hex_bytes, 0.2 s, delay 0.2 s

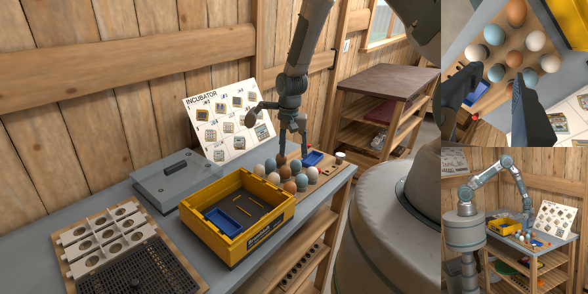R 207 474 787, 0 100 0, -96 0 29, 57. Base. Camera 1420, -2 49 87, 100 5 0

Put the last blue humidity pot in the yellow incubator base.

5DB72683981380B9BA5E3800800800
